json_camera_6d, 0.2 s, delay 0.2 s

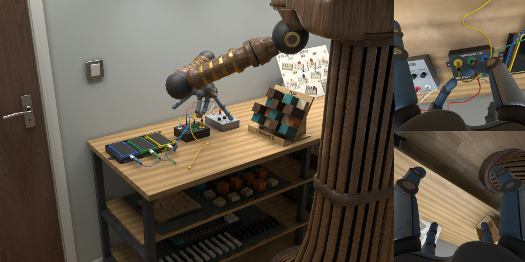R 890 -285 2314, 1 92 39, -93 15 -34, 195, tips 0 -110 179, 109 0 179, 0 109 179, -109 0 179. L 24 -75 2295, -7 90 42, -32 38 -87, 24, tips 0 22 163, 146 0 158, 0 -22 162, -144 0 159. Base. Camera 938, -1 -92 -39
{"right": {"position": [0.890, -0.285, 2.314], "rotation": [0.376, 0.360, -0.854, -0.927, 0.155, -0.343], "gripper": 0.195, "thumb": [0.000, -0.110, 0.179], "index": [0.109, 0.000, 0.179], "middle": [0.000, 0.109, 0.179], "ring": [-0.109, 0.000, 0.179]}, "left": {"position": [0.024, -0.075, 2.295], "rotation": [0.943, 0.201, -0.266, -0.325, 0.378, -0.867], "gripper": 0.024, "thumb": [0.000, 0.022, 0.163], "index": [0.146, 0.000, 0.158], "middle": [0.000, -0.022, 0.162], "ring": [-0.144, 0.000, 0.159]}, "base": [0.000, 0.000, 0.000]}

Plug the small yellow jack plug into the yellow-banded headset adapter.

{"right": {"position": [0.890, -0.285, 2.314], "rotation": [0.376, 0.359, -0.854, -0.927, 0.156, -0.342], "gripper": 0.195, "thumb": [0.000, -0.110, 0.179], "index": [0.109, 0.000, 0.179], "middle": [0.000, 0.109, 0.179], "ring": [-0.109, 0.000, 0.179]}, "left": {"position": [0.026, -0.131, 2.258], "rotation": [0.951, 0.187, -0.245, -0.299, 0.374, -0.878], "gripper": 0.024, "thumb": [0.000, 0.022, 0.162], "index": [0.147, 0.000, 0.157], "middle": [0.000, -0.022, 0.162], "ring": [-0.146, 0.000, 0.158]}, "base": [0.000, 0.000, 0.000]}
